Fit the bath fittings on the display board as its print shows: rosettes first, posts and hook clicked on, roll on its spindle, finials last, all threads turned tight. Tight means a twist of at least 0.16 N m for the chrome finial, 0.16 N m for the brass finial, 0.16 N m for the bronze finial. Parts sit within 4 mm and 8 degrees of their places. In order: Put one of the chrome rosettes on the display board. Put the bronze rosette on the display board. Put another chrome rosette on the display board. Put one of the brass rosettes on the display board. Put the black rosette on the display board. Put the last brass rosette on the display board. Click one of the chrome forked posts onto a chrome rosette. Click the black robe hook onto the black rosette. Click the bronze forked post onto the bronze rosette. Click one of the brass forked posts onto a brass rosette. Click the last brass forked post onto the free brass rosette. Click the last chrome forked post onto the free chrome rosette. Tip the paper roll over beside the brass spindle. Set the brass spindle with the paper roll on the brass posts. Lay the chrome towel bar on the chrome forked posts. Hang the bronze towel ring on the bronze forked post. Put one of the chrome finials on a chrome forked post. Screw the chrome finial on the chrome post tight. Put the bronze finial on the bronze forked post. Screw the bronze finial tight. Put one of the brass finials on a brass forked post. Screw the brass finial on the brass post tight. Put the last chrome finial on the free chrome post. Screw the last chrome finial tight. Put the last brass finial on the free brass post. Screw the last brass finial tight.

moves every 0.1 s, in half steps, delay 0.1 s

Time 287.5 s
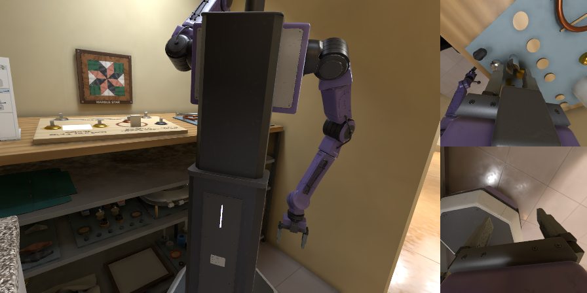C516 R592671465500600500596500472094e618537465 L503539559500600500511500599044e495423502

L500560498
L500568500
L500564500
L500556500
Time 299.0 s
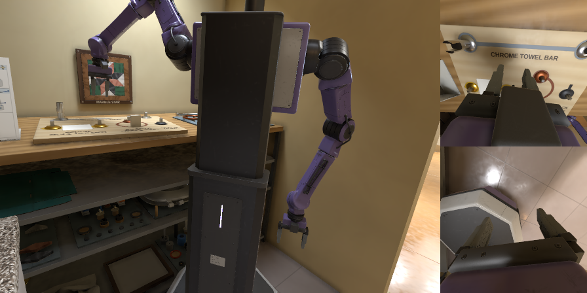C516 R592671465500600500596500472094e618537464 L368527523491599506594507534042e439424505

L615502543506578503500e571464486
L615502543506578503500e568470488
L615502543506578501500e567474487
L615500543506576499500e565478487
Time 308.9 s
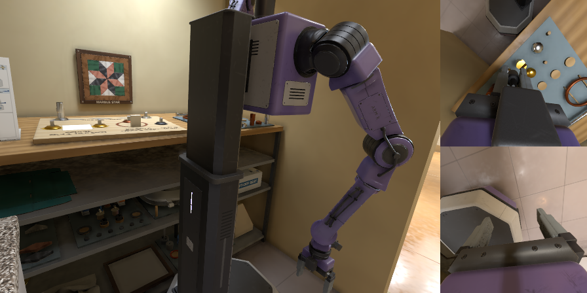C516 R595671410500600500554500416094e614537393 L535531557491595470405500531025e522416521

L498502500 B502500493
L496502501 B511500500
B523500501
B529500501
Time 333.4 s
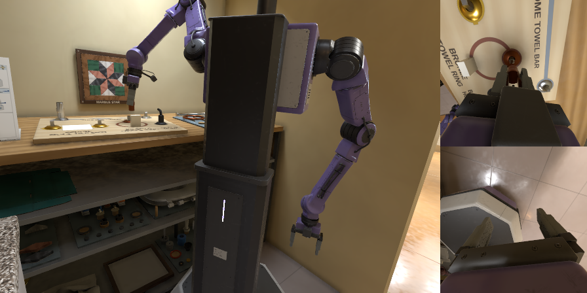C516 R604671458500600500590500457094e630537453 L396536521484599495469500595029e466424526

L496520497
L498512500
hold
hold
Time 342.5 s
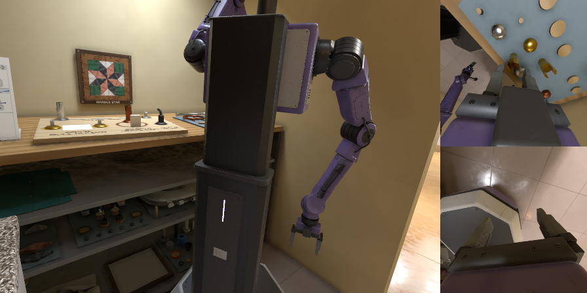C516 R605671458500600500590500457094e630537453 L527538556500600501511499599042e508418507

L498562500
L500570502
L500570502
L500562500
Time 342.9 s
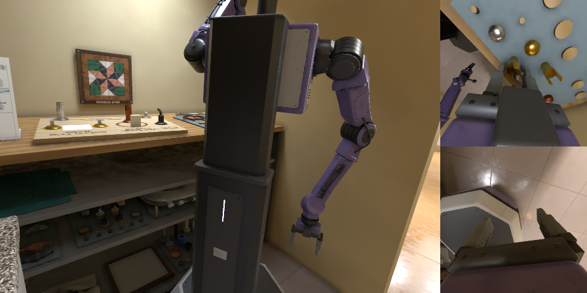C516 R605671458500600500590500457094e630537453 L526546556500600500511500599042e510421512

L500542500
L500524500
hold
L500504498500500500460
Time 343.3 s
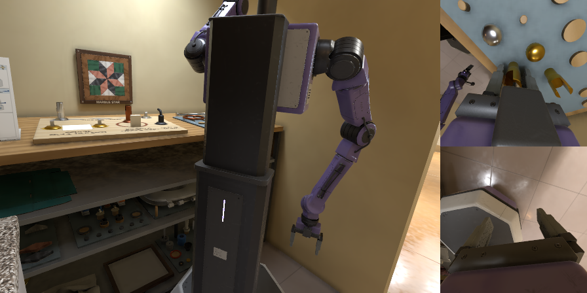C516 R605671458500600500590500457094e630537453 L526553556500600500511500599042e513425517

L500502500500500500460
L500502500500500500460
hold
L498496500
L492474503
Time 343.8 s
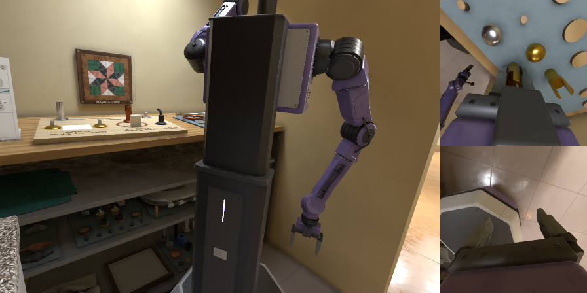C516 R605671458500600500590500457094e630537453 L526554556500600500511500599029e513426517

L480448509
L452430523
L415426540
L390438549
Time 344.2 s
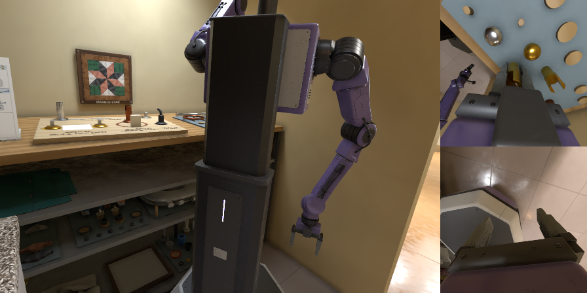C516 R605671458500600500590500457094e630537453 L523546558500600501511499599029e507420513

L377454557
L371466556
L365472551
L360474532
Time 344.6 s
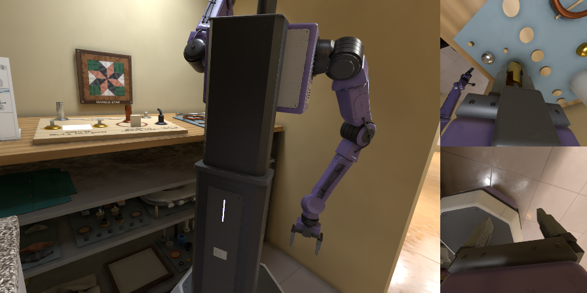C516 R605671458500600500590500457094e630537453 L504538567501600500511500599029e495417515

L357474511
L361476482
L369478455e425476461
L391482442e438476453
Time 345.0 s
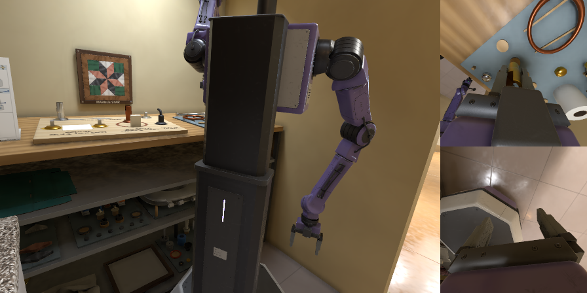C516 R605671458500600500590500457094e630537453 L484534569501600501511499599029e486415514

L416488441e460480454
L449494458e485488467
L475498476e498494484
Le503498492
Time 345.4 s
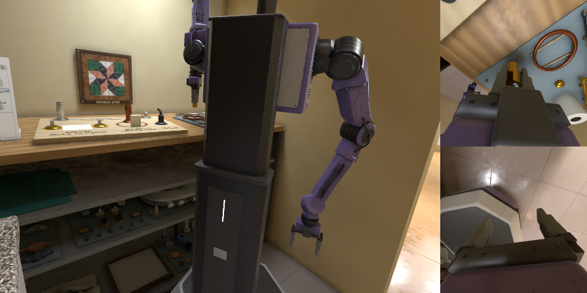C516 R604671458500600500590500457094e630537453 L468531560501600501511499599029e477412507

hold
hold
hold
hold
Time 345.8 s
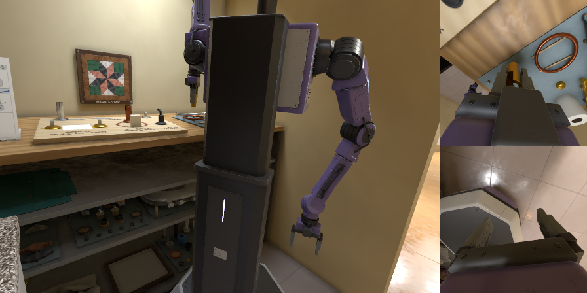C516 R605671458500600500590500457094e630537453 L468531560500600500511500599029e478412507

B500500501
B500500510
B500500527
L496502499 B500500547
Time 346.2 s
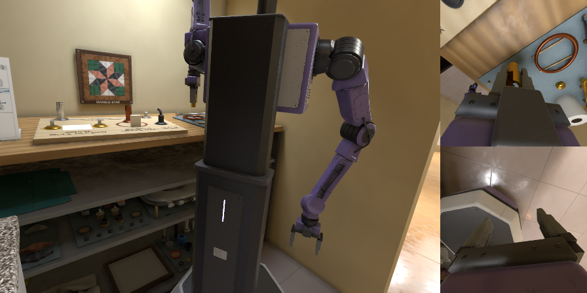C516 R604671459500600500591500457094e630537454 L467531559500600500510500599029e477412506

R498502502 B500500560
B500500564
B500500560
L500500498 B500500549
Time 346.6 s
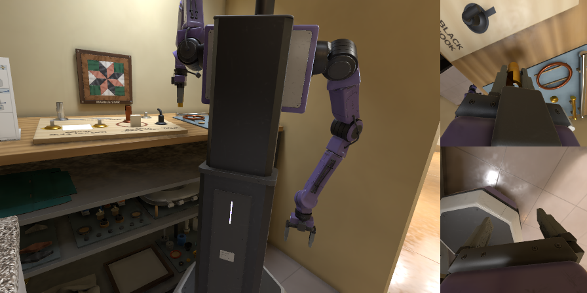C516 R600671472500600500597500474094e625537473 L447531547500600500493500600029e465412495

L502500498 B500500532
hold
R502502498 L504500503
hold
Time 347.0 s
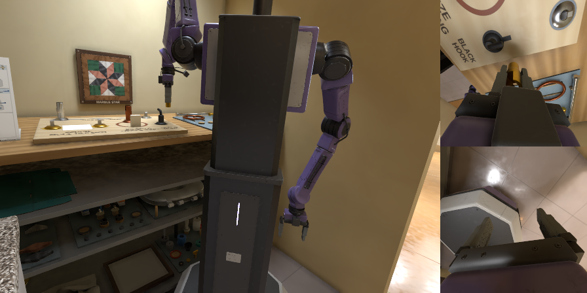C516 R597671478500600500598500482094e623537479 L438531540500600501485499599029e462412491

hold
hold
hold
L484484498500504500500e507496491
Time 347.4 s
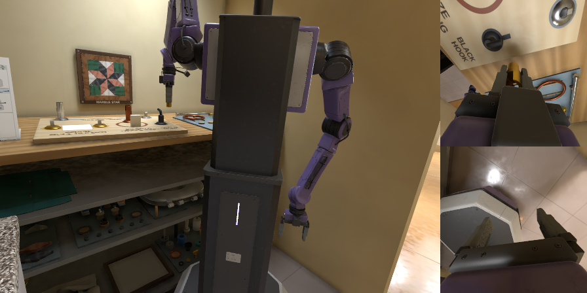C516 R597671477500600500598500481094e623537479 L439531540500600500485500599029e462412491

L466470497500506500500e510494485
L430464494500510500500e507498495
L397474489500512500500e494506511
L372486479500516500500e484512528
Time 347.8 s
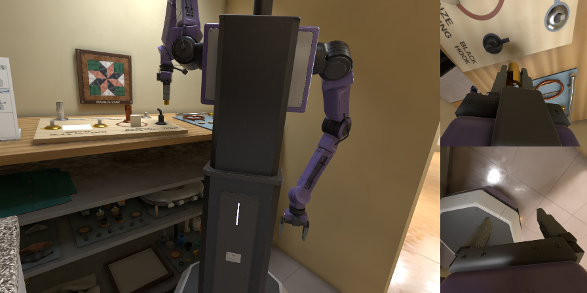C516 R597671477500600500598500481094e623537479 L435527540500600500488500599029e463411490

L361496468500516502500e477516533
L367500444500516502500e478514529
L378500424500516502500e478514523
L391500401500516502500e482510516
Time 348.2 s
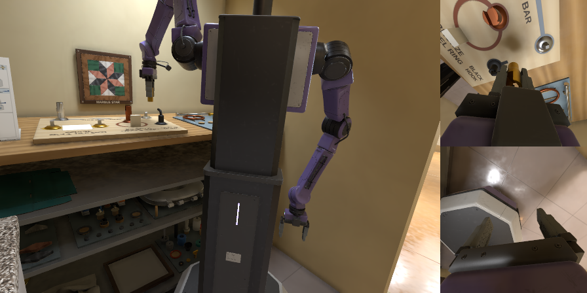C516 R597671477500600500598500481094e623537479 L414526536501600501496500600029e460413494

L403500389500518502500e484510514
L413502376500516502500e484510514
L422504371498516502500e482512516
L428506368498516502500e473514516
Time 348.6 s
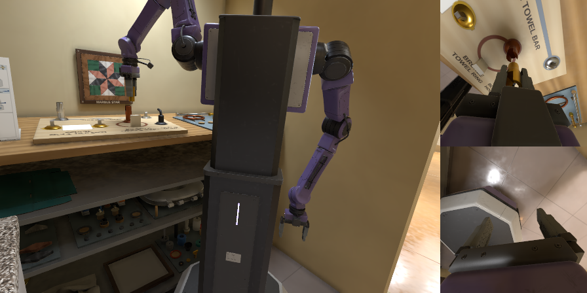C516 R597671477500600500598500481094e623537479 L396526517500600501506499600029e455415497

L431510367498516502500e463520521
L432520369500516502500e448528523
L435534375500516502500e436536523
L448554399e429538516
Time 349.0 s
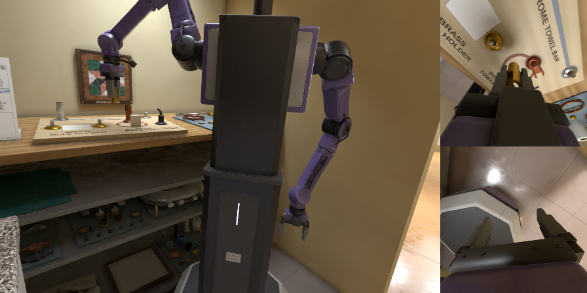C516 R597671477500600500598500481094e623537479 L386527499500600501514499599029e450418499

L464568428e429542514
L482568459e445538514
L493556481e463530517
L499538494
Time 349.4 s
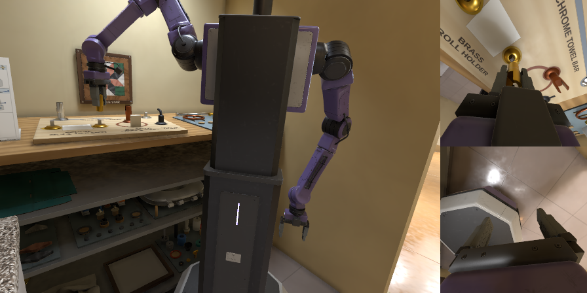C516 R597671477500600500598500481094e623537479 L379537485500600501519499598029e438425502

L502522498
L500512500
hold
hold
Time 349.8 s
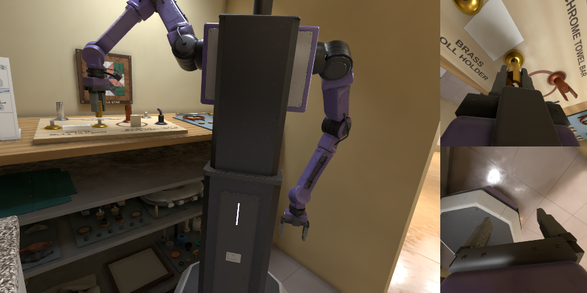C516 R597671477500600500598500481094e623537479 L379540485499600500519500598029e436427503

hold
hold
L502504500
L502508502
L502512502
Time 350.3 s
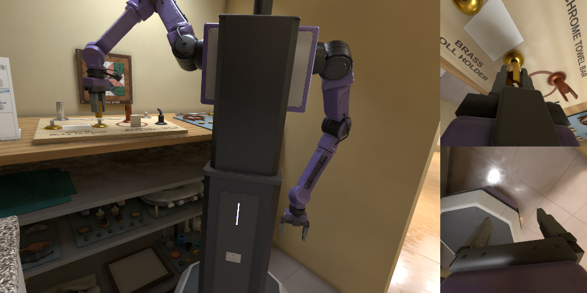C516 R597671477500600500598500481094e623537479 L379541485499600500519500598029e436427503

L500514502
L500516502
L500516500
L502518500
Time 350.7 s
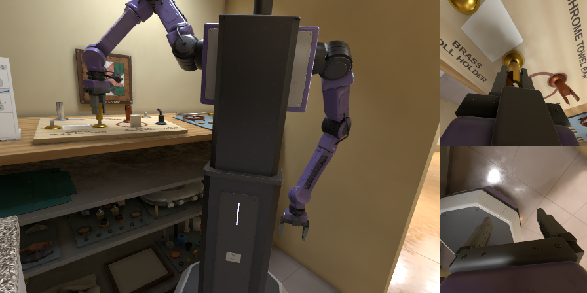C516 R597671477500600500598500481094e623537479 L379543485499600500519500598029e435427503

L502518500
L500516500
L500516500
L500516500
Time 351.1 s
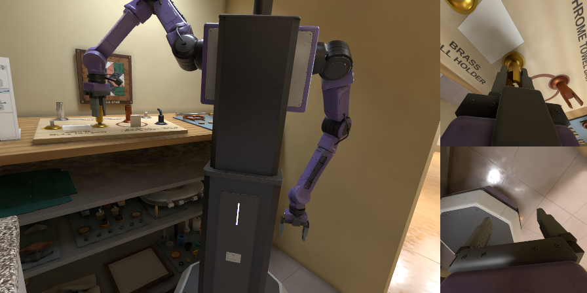C516 R597671477500600500598500481094e623537479 L379546485499600500519500598029e433429502

L502518500
L502518500
L502518500
L500518500
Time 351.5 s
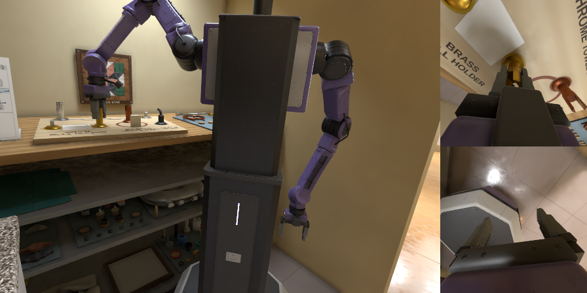C516 R597671477500600500598500481094e623537479 L379547485499600500519500598029e432429502

L500522500
L500528500
L500532500
L502536500
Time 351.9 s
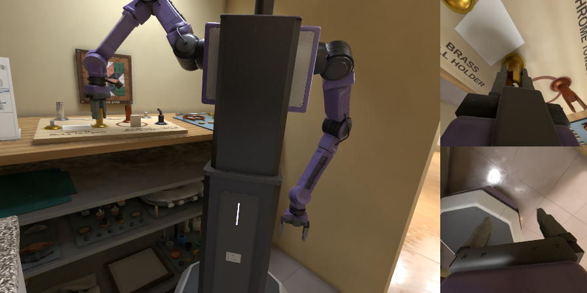C516 R597672477500600500598500481094e623537479 L379548485498600500519500598029e431430502

L502540500
L496506501
L496504501500500498500
hold
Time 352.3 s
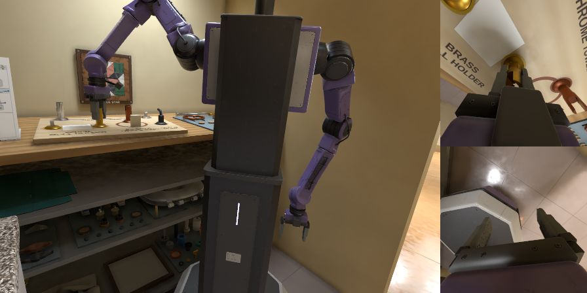C516 R597672477500600500598500481094e623537479 L379548485498600500519500598030e431430502

hold
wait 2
L496500501
L498498500
hold
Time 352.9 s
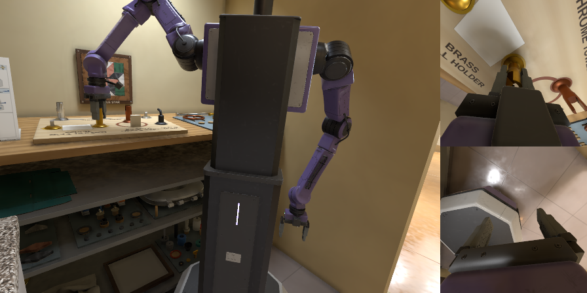C516 R597671477500600500598500481094e623537479 L379548485498600500519500598029e431430502

L498496500
hold
hold
L500500500
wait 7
L500502500500500500513
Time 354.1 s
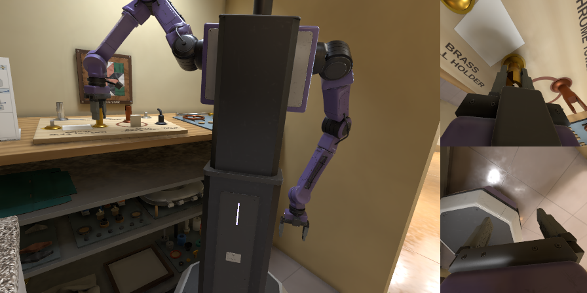C516 R597671477500600500598500481094e623537479 L379548485498600500519500598029e431429502

hold
hold
L500482500
L500448500
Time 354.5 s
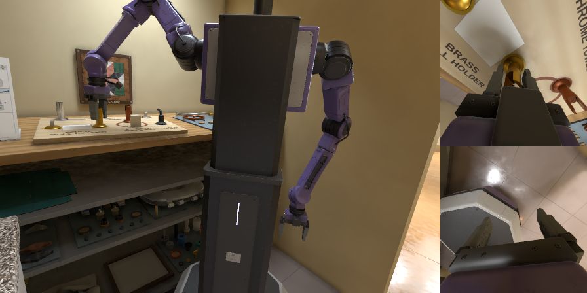C516 R597671477500600500598500481094e623537479 L379548485498600500519500598042e432429502

L501410504
L507384509
L524388532502512498500
L541414563506530499500
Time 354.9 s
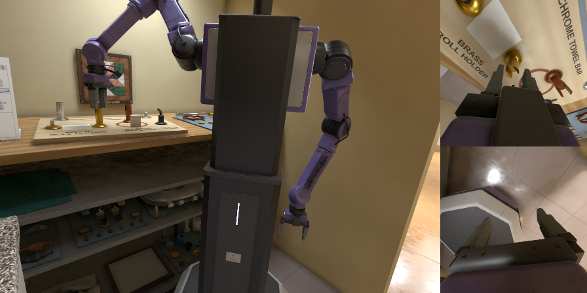C516 R597671477500600500598500481094e623537479 L379534486498600500519500598042e439425502

L561448592510550497500e584462492
L577476612514560500500e578470495
L583492623514564498500e576482507
L588498628516564498500e570488506
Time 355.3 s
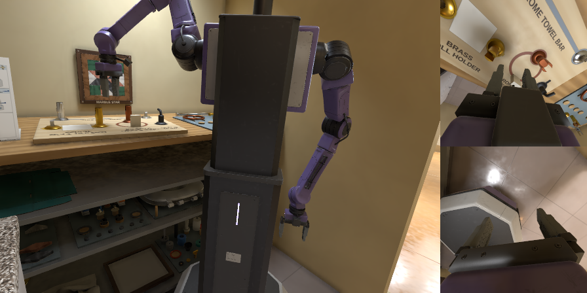C516 R597671477500600500598500481094e623537479 L388525500499600506543495590042e453418502

L590502630514564498500e559490498
L594502629516566498500e550486489
L599502626516566498500
L604502620516568498500e546490492
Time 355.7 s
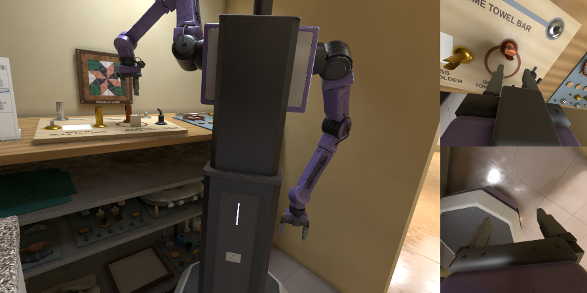C516 R597671477500600500598500481094e623537479 L404525523504599514574488566042e465416502

L611502613516568498500e549494497
L618500608516568498500e547496495
L625500599518568499500e540492486
L630500594518568499500
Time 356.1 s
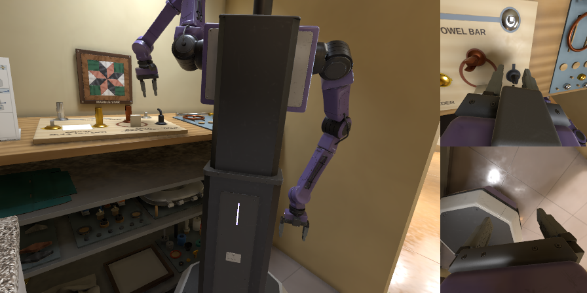C516 R597671477500600500598500481094e623537479 L422525540510598520593483533042e472415501

L633500584518568499500
L638500579516568498500
L641500573516568498500e520494485
L643500569516568498500e520498489
